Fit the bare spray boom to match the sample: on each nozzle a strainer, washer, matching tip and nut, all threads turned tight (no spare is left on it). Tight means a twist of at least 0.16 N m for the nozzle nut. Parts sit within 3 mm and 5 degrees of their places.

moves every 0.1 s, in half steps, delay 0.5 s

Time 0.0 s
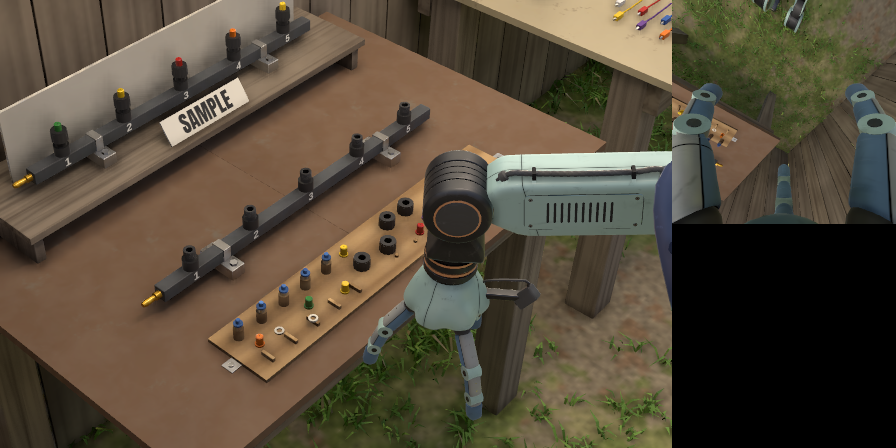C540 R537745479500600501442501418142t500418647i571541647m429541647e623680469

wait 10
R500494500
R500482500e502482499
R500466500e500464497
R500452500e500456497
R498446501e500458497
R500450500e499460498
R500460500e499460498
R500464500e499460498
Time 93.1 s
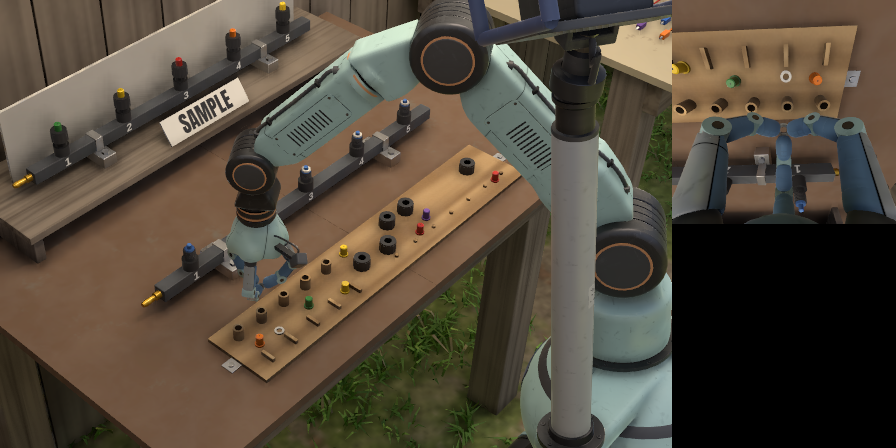C540 R474805573501600500404501471010t500487632i511506632m489506632e541688563

R456486528500498503500
R470496518
R484504509
R493506504
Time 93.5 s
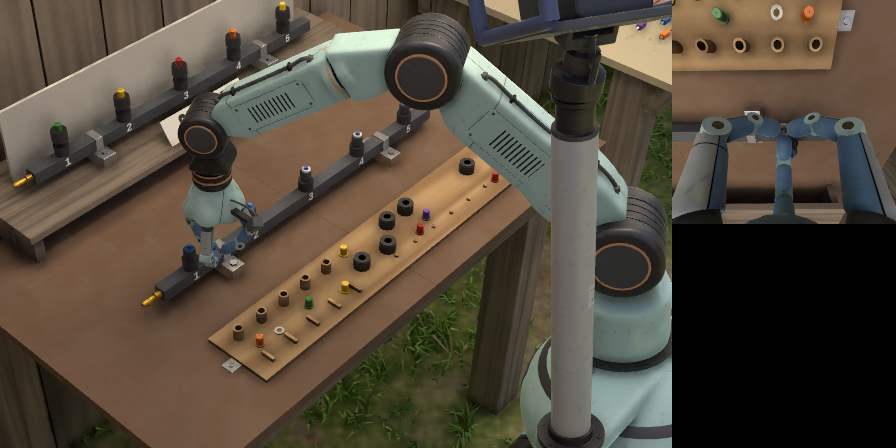C540 R456797585501600500405501469010t500487632i511506632m489506632e532700567

hold
R500502500
R500502500
Rm506497496
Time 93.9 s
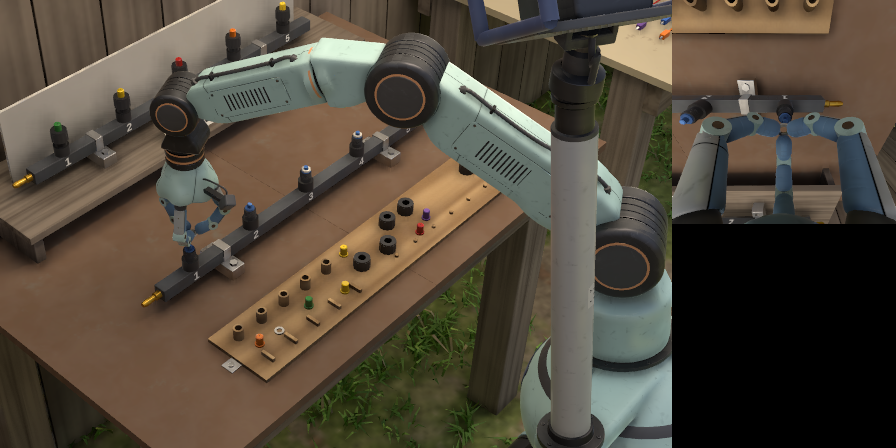C540 R447794590500600500405500468010t500486632i511506632m489506632e528707569

hold
hold
R499510498
R497520500
R497526500
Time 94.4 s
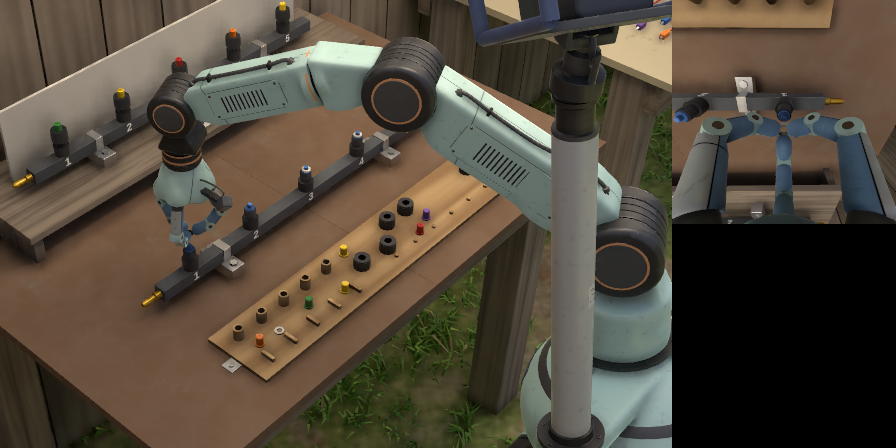C540 R447795590500600500405500468010t500486632i511506632m489506632e527707569

R499524498
R500520500
R500516500
hold
hold
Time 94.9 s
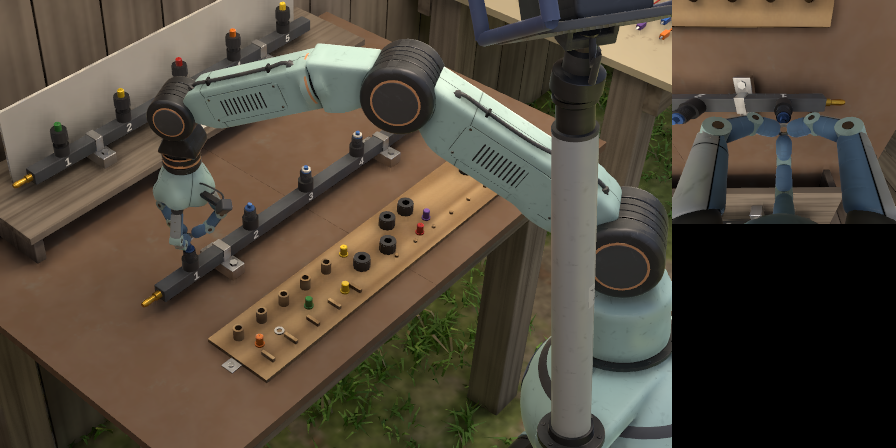C540 R446797590500600500405500468010t500486632i511506632m489506632e527708569

R500500500
hold
Rt500504497i495496496m504497497
Rt500501499i498499499m502499499
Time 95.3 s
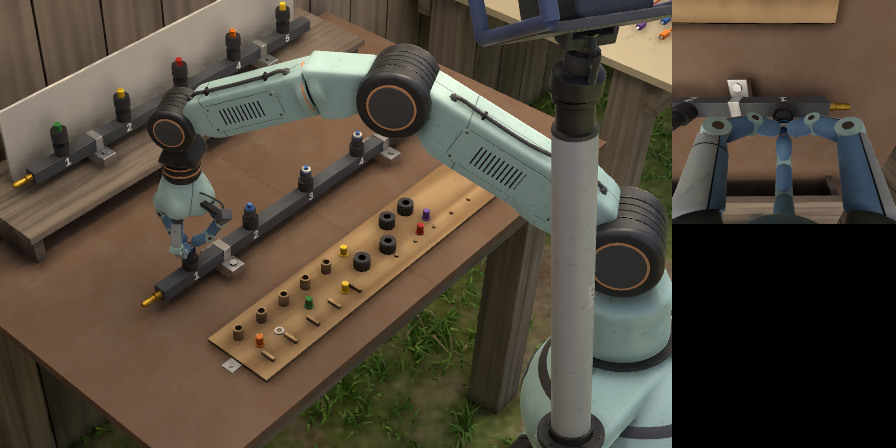C540 R446802590500600500405500468010t500486632i511506632m489506632e526710569

Rt500499500i501501500m499501500
Rt500497500i503502500m497502500
Rt500494500i505503500m495503500
Ri506503500m495503500
hold
Rm498501501
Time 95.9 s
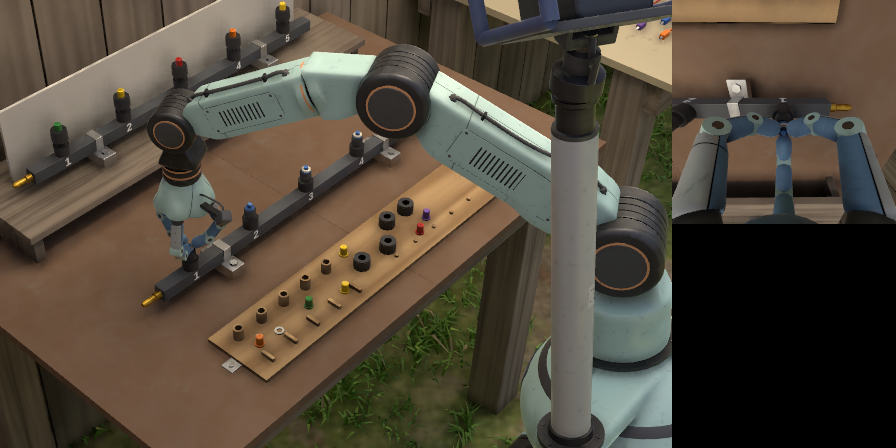C540 R446802590500600500405500468010t500486632i511506632m489506632e526710569

Rt500499501
R500494500
R502486499500498500500
R506478495500490500500
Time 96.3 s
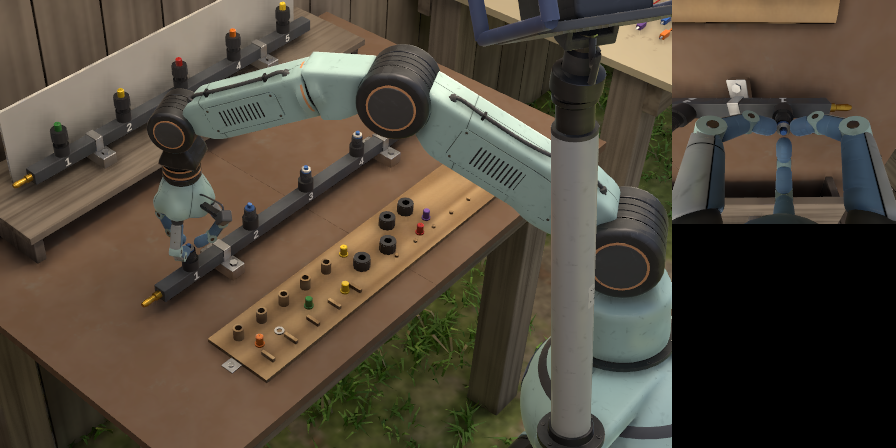C540 R446802590500600500405500468021t500481632i516509632m484509632e526710569

R515478490500482500500
R536486477500478500500
R553498464500478500500
R568510453502480499500
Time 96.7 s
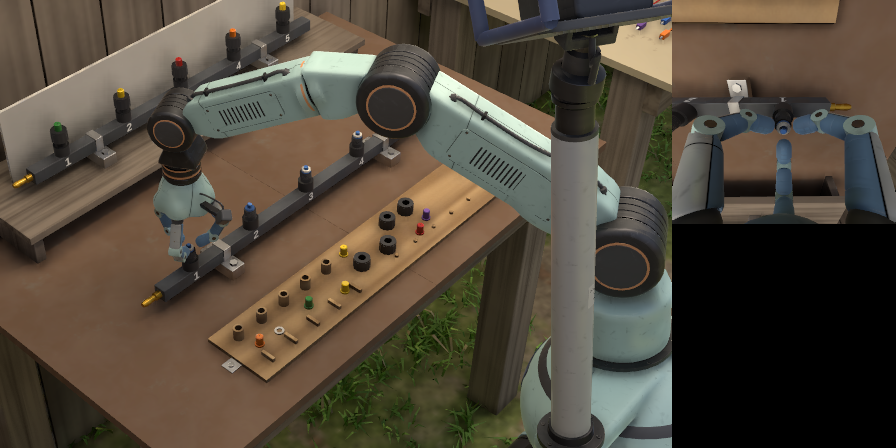C540 R446801590500600500406500467024t500480633i517510632m483510633e526710569

R576522447502480499500
R580530443499478498500
R580532446499478498500
R573532449499478498500
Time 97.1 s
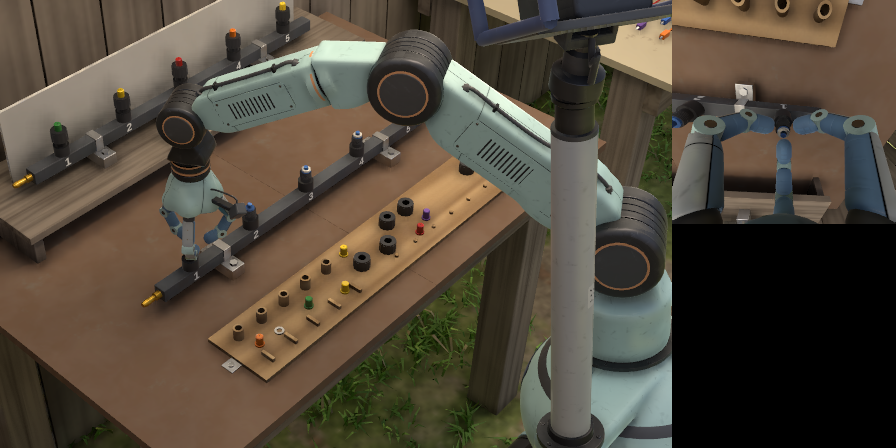C540 R453798585499600500411499453024t500480633i517510632m483510633e531700567

R568532453499478498500
R556530461500478500500
R543526470500482500500
R527522482499490498500
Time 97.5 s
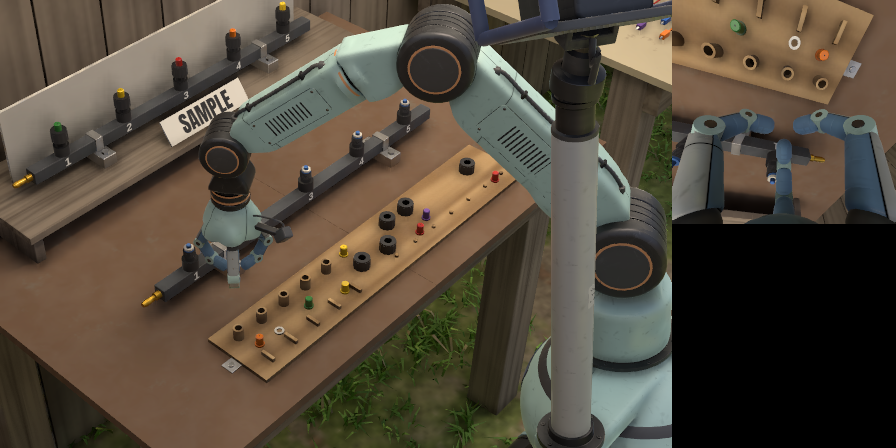C540 R470804573500600500420500440024t500480633i517510632m483510633e540689563

R513516491
R505510496
hold
hold
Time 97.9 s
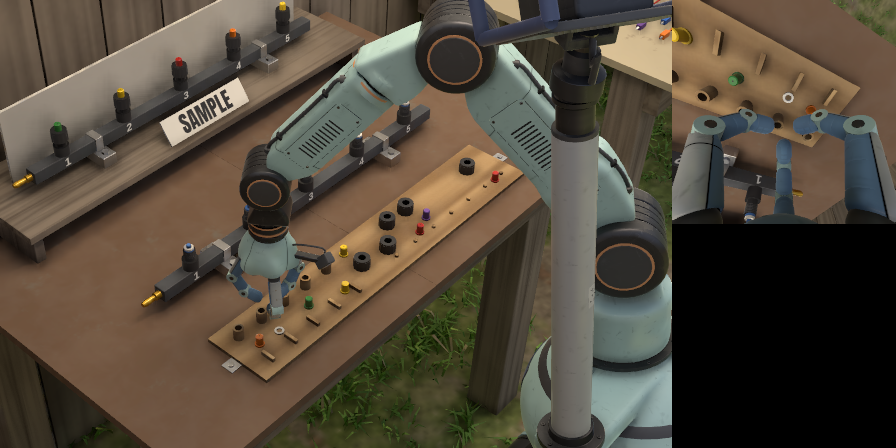C540 R482810565499600500430500428024t500480633i517510632m483510633e543685560

hold
hold
R506498500499498490500t500488501i510506501m490506500
R511494498496498480500t500485506i520512514m479512513
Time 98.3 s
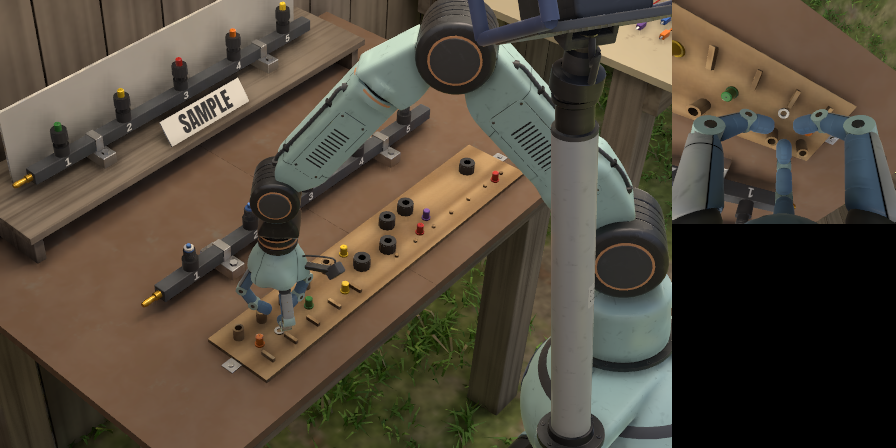C540 R484812563500600500431500427024t500480633i517510632m483510633e543685560

R514494495494500476500t500477513i520512514m480512513
R517494495494500476500i514508511m485509511
R520492496496500477500i506504504
R520492496496500477500i502501501
R517492495494500478500
R517496495496500480500t500499500
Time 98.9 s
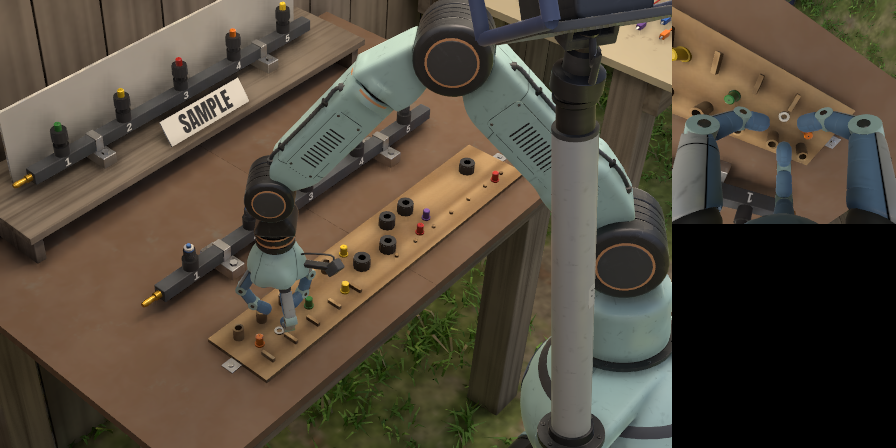C540 R486812563509600498432505427051t500468637i530517640m471517640e541688560

R517504495497500487500
R513512497
R509518498
R503522500
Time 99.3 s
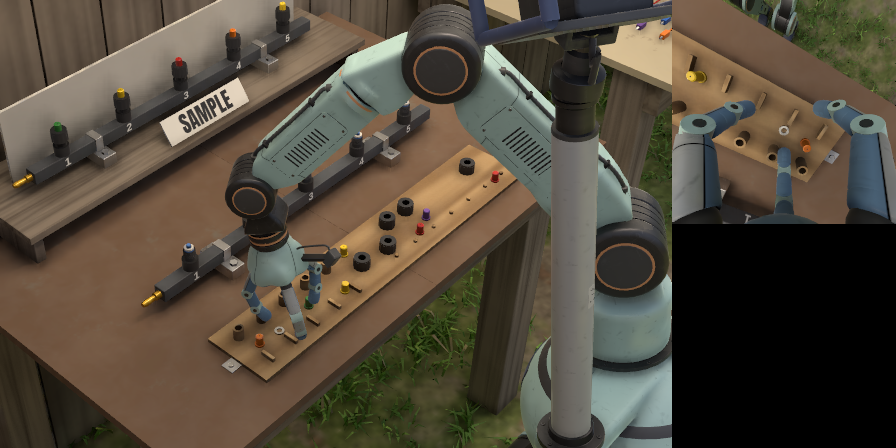C540 R490810562524597495433513427075t500455647i539523647m461523647e538690560

R500520500
R497514500
R495506497
R490504495
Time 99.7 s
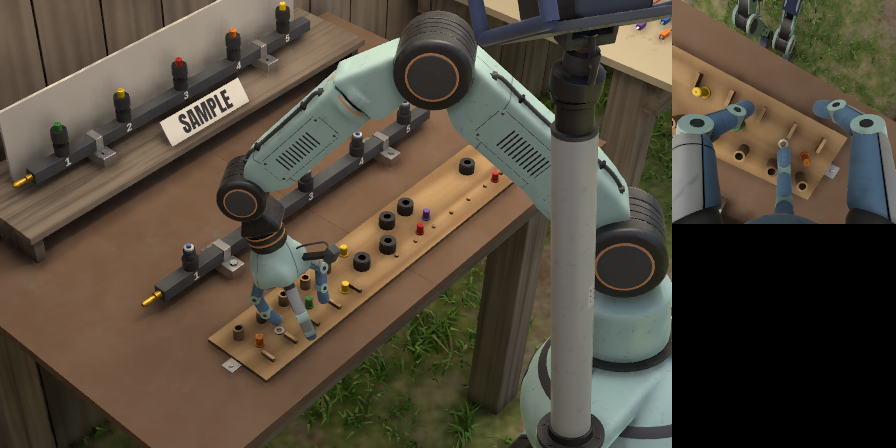C540 R494811561533594492435517426075t500454647i539523647m460523647e536693560

R489504494m497502501
R489502494m496502501
R492494497m495503501
R493486501500500500500m494503501
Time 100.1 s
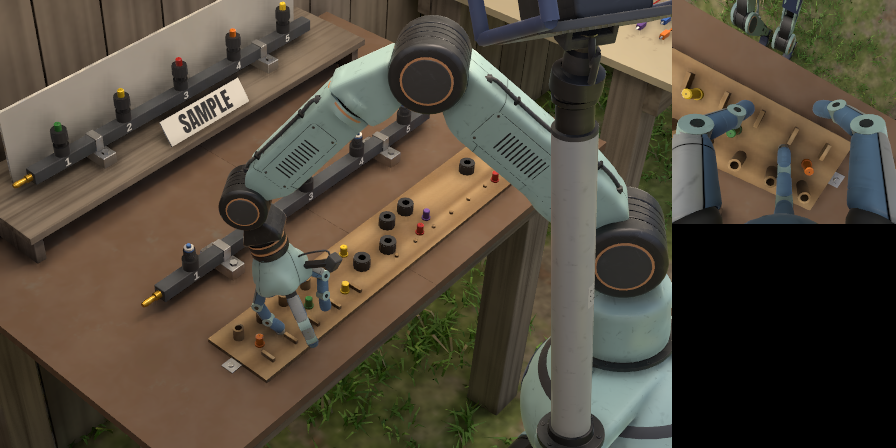C540 R494814561533594492435517426074t500454647i539523647m463522646e534694560

R484480503504500510500m497502500
R477480507506500522500m500500499
R470486508505500527500m502499500
R471496509505500530500
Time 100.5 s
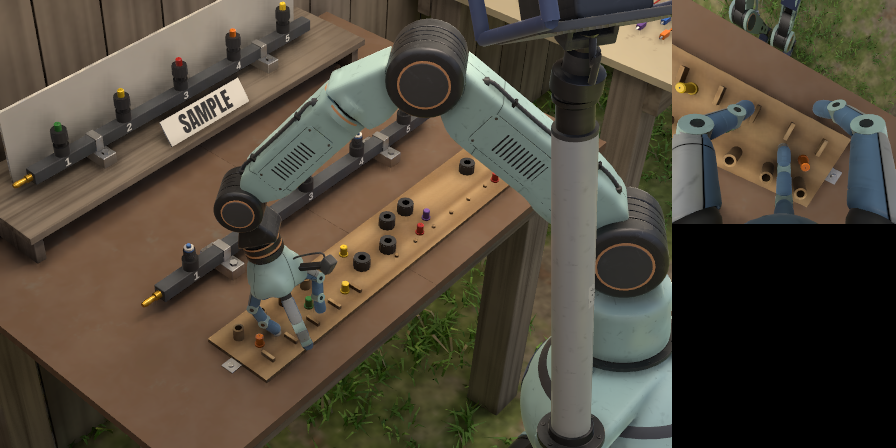C540 R492814560533594492435517426074t500454647i539523647m463522646e534695560

R475500508508500533500
R486500505508500530500
R493498501504500520500
R497500500
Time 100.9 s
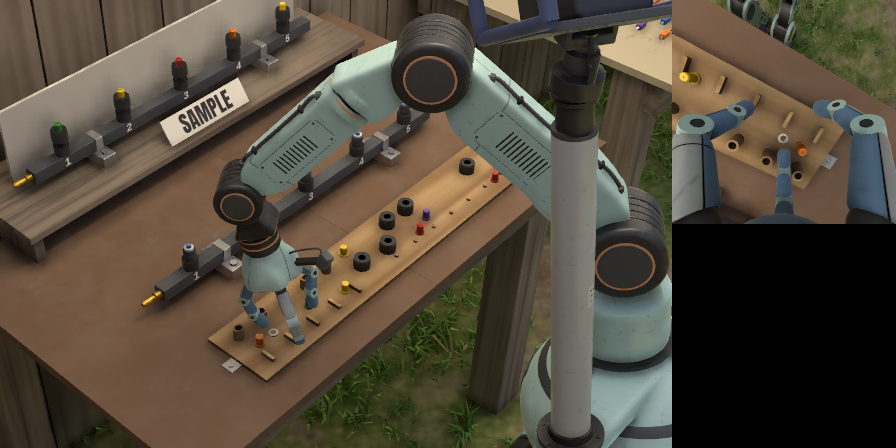C540 R488811561523597495433512427076t500454647i539523647m459524647e538691559

hold
hold
hold
Rt500505496i495497494m505497495
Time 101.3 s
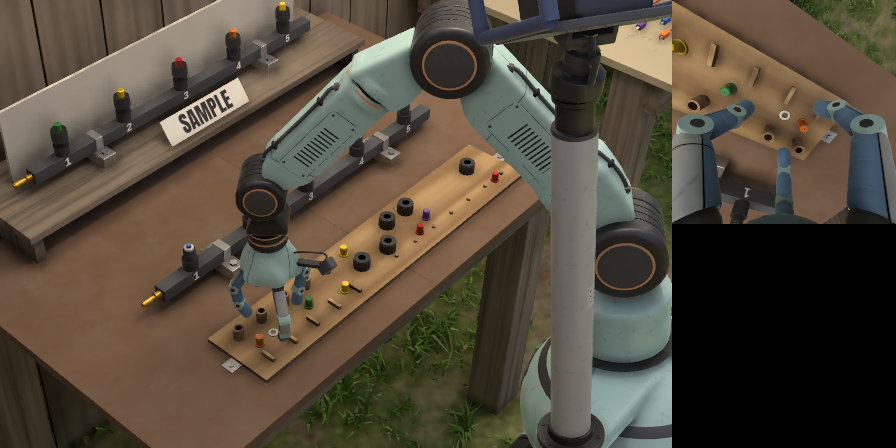C540 R483811562503600499432502427075t500454647i539523647m460523647e542686559

Rt500510492i489494488m511494488
Rt500512488i489494487m511494486
Rt500512489i490494491m510494490
Rt500509494i491495496m509495496
Rt500506497i491495499m509495499
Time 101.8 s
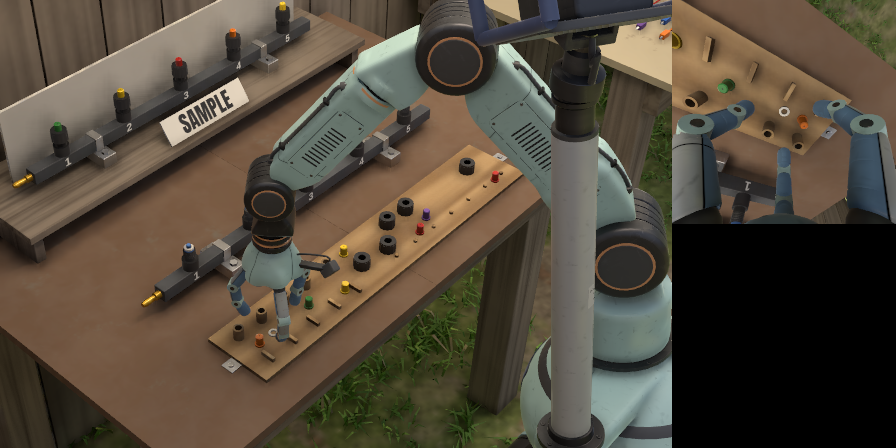C540 R482811562500600500432500427075t500454647i539523647m460523647e543685559

Ri495497499m505497499
Rt500502499i495497499m505497499
Rt500505500i497498500m503498500
Rt500503500i499500500m500499500
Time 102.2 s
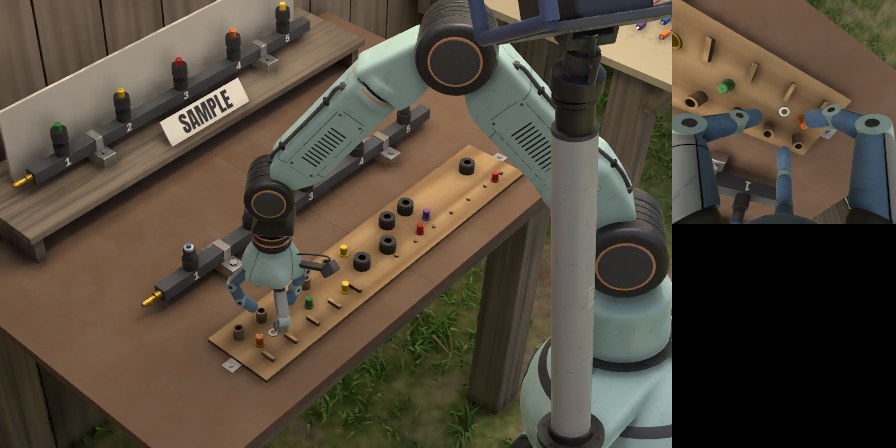C540 R482811562500600500432500427048t500467635i527516634m473516634e543685559

Rt500506498i495497497m505497497
Rt500504500i499500500m501500500
Rt500503498i495497497m506497497
Rt500501501i502501502m499501502
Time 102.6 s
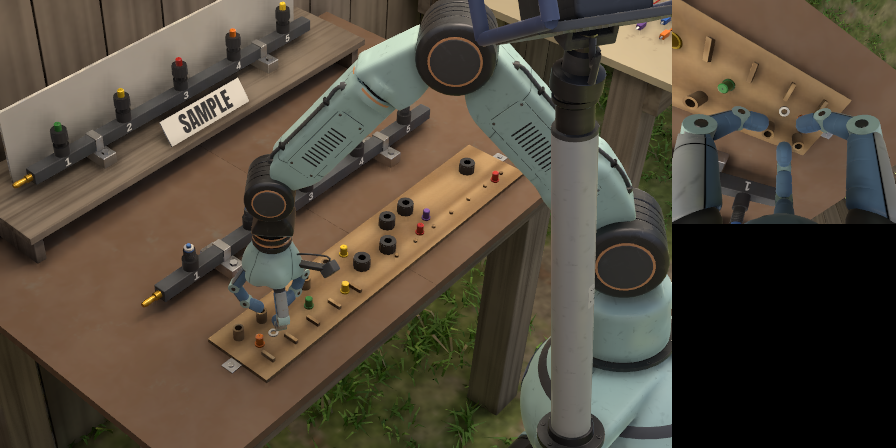C540 R482811562500600500432500427031t500473632i519511632m481511632e543685559

R500502500
R500508500i503501502
R500518500
R499532498
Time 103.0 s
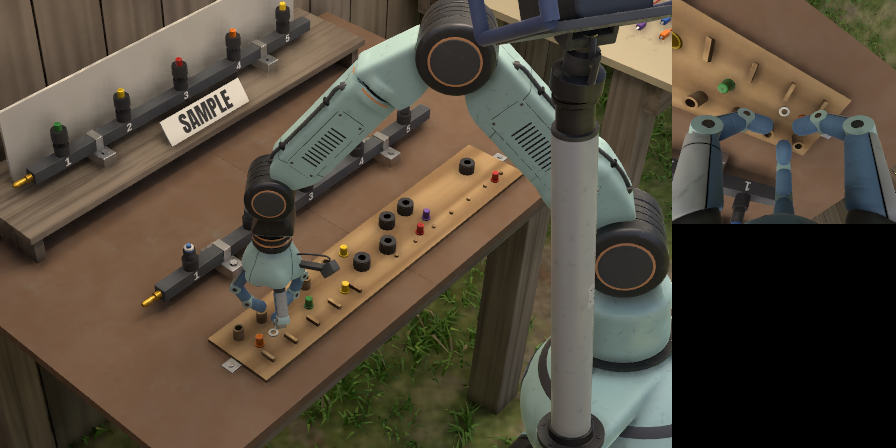C540 R482811562500600500432500427022t500480632i516509631m484509631e543685559

R497542500
R497540500
R500534500
R500522500
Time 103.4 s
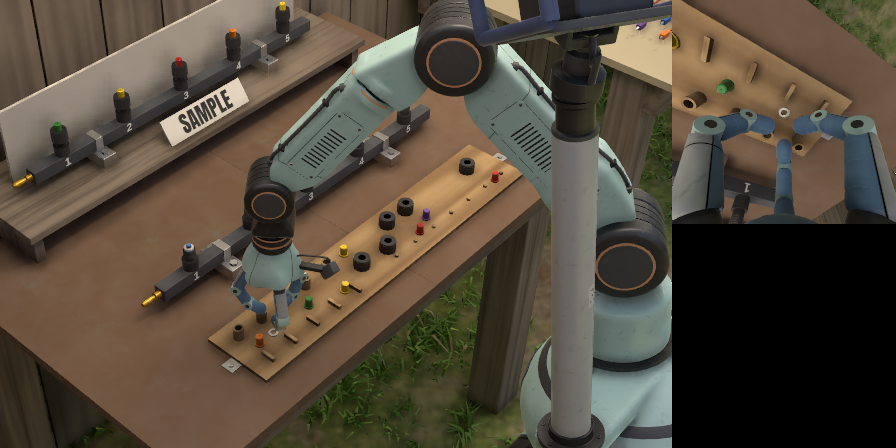C540 R482812562500600500432500427024t500480633i517510633m483510633e542686559

R500514500
R500508500
hold
hold
